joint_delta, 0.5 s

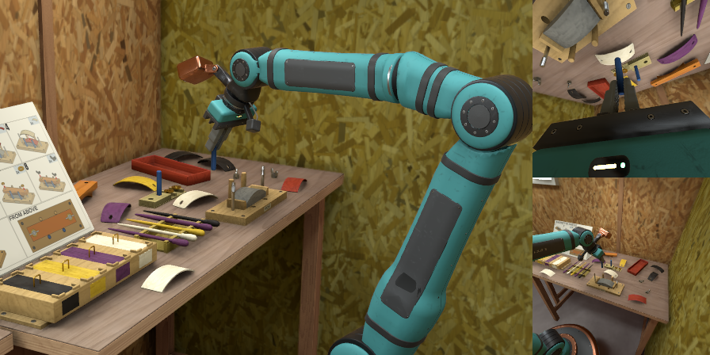R joints 32 -25 119 -1 54 2, 444 -246 159, 44 -30 -85, 56 83 1, 11. Camera 78 1524 590, 13 -95 -27, -99 -14 3

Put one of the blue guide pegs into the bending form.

R577419576511510475490
